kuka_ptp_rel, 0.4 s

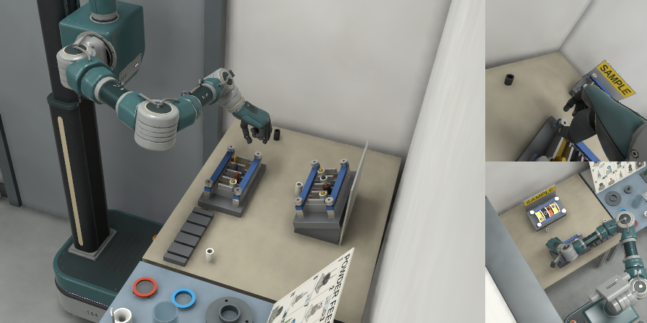R joints 91 30 -102 118 43 -73 84, 511 37 111, 9 1 -100, 97 25 9, 17, tips 15 25 124, 15 69 125, 6 44 74, -10 41 66, -21 40 60. Torso joints 633. Base. Camera 909 -1338 1170, -24 74 -63, 94 34 5

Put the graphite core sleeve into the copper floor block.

PTP_REL {A1 -0.14, A2 -14.15, A3 0.95, A4 -12.22, A5 2.36, A6 5.54, A7 -5.62}
GRIP(16.8)
SET_torso({t1 -3.6})
